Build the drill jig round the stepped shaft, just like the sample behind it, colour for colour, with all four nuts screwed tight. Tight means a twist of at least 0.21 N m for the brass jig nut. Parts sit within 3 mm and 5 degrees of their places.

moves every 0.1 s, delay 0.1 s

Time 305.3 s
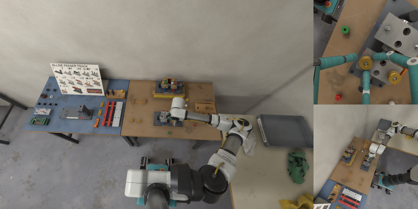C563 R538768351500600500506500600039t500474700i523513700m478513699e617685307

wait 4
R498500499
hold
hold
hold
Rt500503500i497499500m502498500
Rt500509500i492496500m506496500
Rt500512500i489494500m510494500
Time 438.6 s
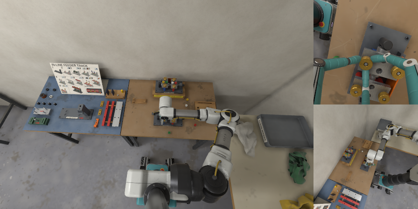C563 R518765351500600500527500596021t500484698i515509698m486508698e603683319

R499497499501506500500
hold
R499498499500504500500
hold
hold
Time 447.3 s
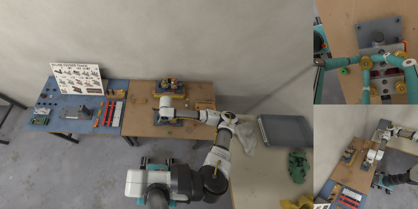C563 R518765351500600500568500573021t500484699i515508699m486509699e603686318

R499498500500504499500
R499497500500506499500
R499497499500506500500t501528489
Rt501528489m529473482
Rt501527489i459486481
Rt501527489m529472482
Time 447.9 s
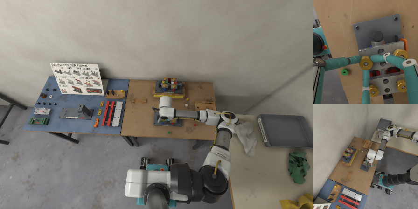C563 R518765351500600500572500570021t500484699i515508699m486509699e603687317

Rt501527489
Rt501527489
Rt501527489
Rt501527489i459487481
Rt501527490
Rt501527490
Rt501527490
Rt501527490
Rt501527490
Rt501527490
R499497499501502499500t501527490
R499497499501505499500t501527490
R499497499500506500500t502527490m529472482
R499497499500505500500t502527490
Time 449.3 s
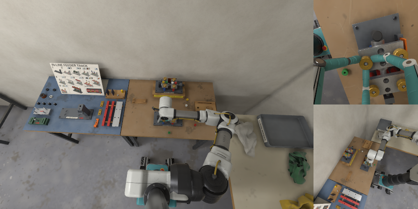C563 R518765351500600500574500567021t500484699i515509699m486509699e603687317

Rt502527490
Rt502527490i458487481
Rt502527490
Rt502527490m529471482
R499497499500503500500t502527489
R499497499500506500500t502527489
R499497499500506500500t502527489
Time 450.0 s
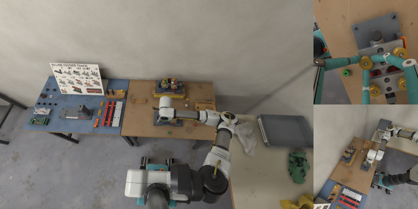C563 R518765351500600500576500565021t500484699i515509699m486509699e603687317

R499497499500505500500t502527490
Rt502527490
Rt502527489
Rt502527489m529471481
Rt502527490
R499497499500502500500t502527490
R499497499500505500500t502527490i458488481e501497501
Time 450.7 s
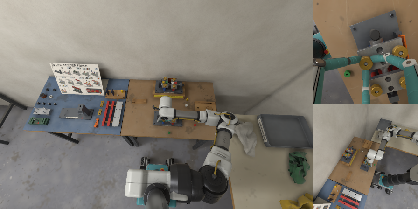C563 R518765351500600500579500562021t500484699i515509699m486509699e603688317

R499497499500506500500t502527490
Rt502527490
Rt502527490
Rt502527490
Rt502527490m528470481
Rt502527490
R499497499500503500500t502527490
R499497499500506500500t502527490
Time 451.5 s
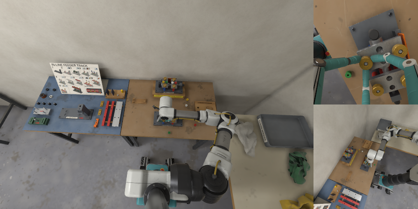C563 R518765351500600500581500558021t500484699i515509699m486509699e603687317

R499497499500507499500t502527490
Rt502527490
Rt502527490i458489481
R499497500500502500500t502527490
Rt502527490i457489481
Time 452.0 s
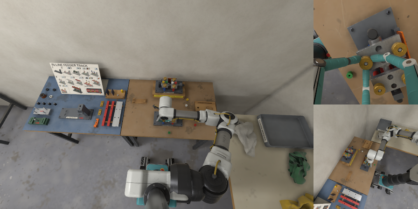C563 R518765351500600500584500554021t500483699i516508699m486509699e603687317

Rt502527490
Rt502527490m528469481
Rt502527490
R499497499500504500500t502527490i457490481
R499497499500507500500t502527490
Rt502527490
Rt502527490
Rt502527490
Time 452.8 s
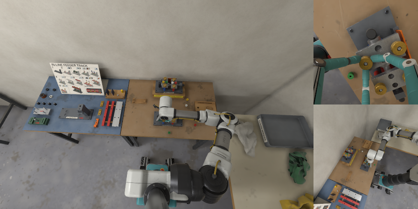C563 R518765351500600500587500550021t500483699i515508699m486508699e603688317

Rt502527490
Rt502527490
R499497499501502500500t502527490
R499497499501504500500t502527490
R499497499500507500500t502527490
Rt502527490
Rt502527490
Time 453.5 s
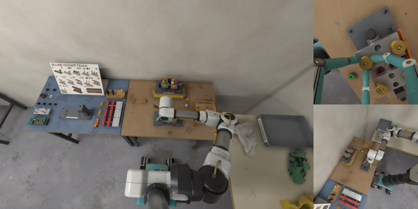C563 R518765351500600500589500546021t500483699i515508699m486509699e603688317

Rt502527490
Rt502527490
Rt502527490
R499497499500502500500t502527490
R499497499500505500500t502527490
R499497499500507500500t502527490i457491481
Rt502527490m528469481
R499497499501504499500t502527490
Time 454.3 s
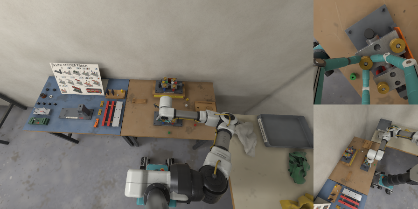C563 R518765351500600500591500542021t500483699i516508699m486509699e603689316

Rt502527490m528468481
Rt502527490
R499497500500502500500t502527490i456491481
Rt502527490
R499497500500505500500t502527490
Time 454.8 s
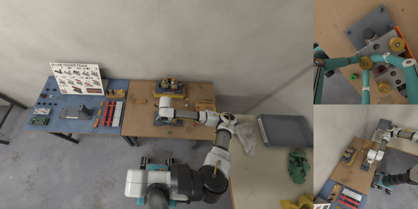C563 R518765351500600500592500540021t500483699i515508699m486509699e603689317

R499497499500507500500t502527490i456492481
Rt502527490m528467480
Rt502527490
R499497499500503500500t502527490
Rt502527490
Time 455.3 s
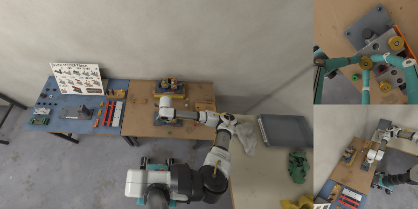C563 R518765351500600500593500536020t500485698i516509699m484497697e603689316

Rt502525490m530485484
Rt500518493i477481488m515497495
Rt500504499i495493497m507501499
Rt500497501i504500500m500501500
Rt500498500i503503500m499501500
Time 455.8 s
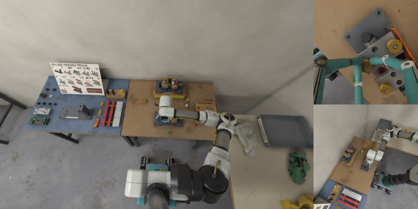C563 R519764352499600501594500534018t500486698i512510699m492486692e604689316

Rt500499500i501503500m499502500
Rt500499500i501502500m499502500
Rt500496500i504502500m494508502
Rt500491500i508502500m485515506
Rt500490500i507501500m482518507
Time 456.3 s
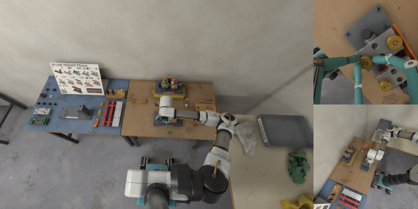C563 R518764352500600500594500534030t500478699i518514700m484492693e603689316

Rt500496501i504499500m487526507
Rm499514503
Rm504505501
Rt500501500
R499499499m503499500
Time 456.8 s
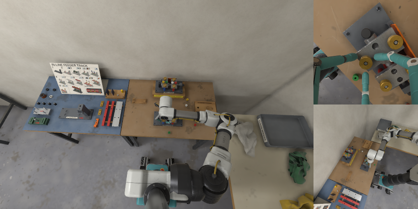C563 R518764351500600500594500534041t500474700i522513700m476513700e603689317

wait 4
R499500499
R499501499
hold
hold
hold
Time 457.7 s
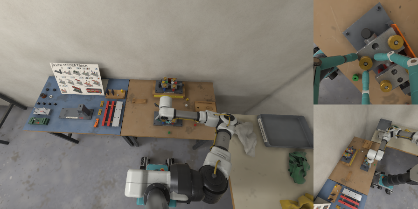C563 R518765351500600500594500534039t500474700i522513700m478513700e603690316

R499493499t500501500
R499486499500499500500
R499479501500495500500
R499477504500489500500
R499482509500477500500e501482507
R500490514500464500500e499482508
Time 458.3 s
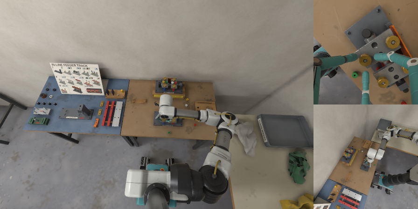C563 R518758352500600500591500541039t500475700i522513700m478513700e603686318

R500496519500451499500e497482509
R500499522500442499500e496483509
R500499524500438500500e495483509
R500499525500437500500
R500499524500440500500
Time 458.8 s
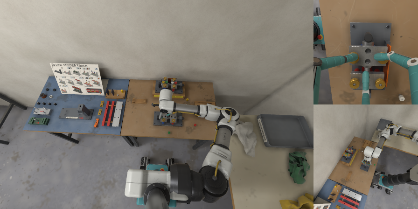C563 R519757361500600500537500593039t500475700i522513700m478513700e601678322

R500501521500446500500
R500504516500458500500
R500508510500471500500
R500511504500484500500
R499513501
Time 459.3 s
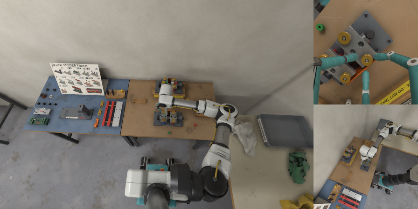C563 R519759369500600500472500596039t500475700i522513700m478513700e598676324

R499514499
R499513499
R499508500
hold
R498500499
